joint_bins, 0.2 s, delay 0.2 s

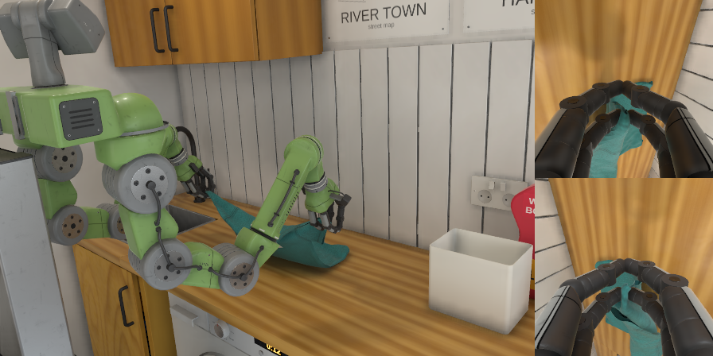R joints 13 6 46 90 131 149 -66, 587 -263 1100, 50 8 -86, -87 2 -50, 0, tips 18 -4 147, 18 6 148, -18 10 147, -18 -6 148. L joints 12 -3 63 77 64 -138 -134, 589 260 1101, 49 -9 -87, 87 2 49, 0, tips 18 3 147, 18 -6 149, -18 -6 148, -18 9 147. Torso joints 757. Base. Camera -373 -984 1567, 69 68 -27, 69 -72 -8

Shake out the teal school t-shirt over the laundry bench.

129 115 131 128 121 134 119 0 128 128 128 128 128 128 128 128 128 128 128 128 129 124 116 139 138 113 137 1 128 128 128 128 128 128 128 128 128 128 128 128 136 128 128 128
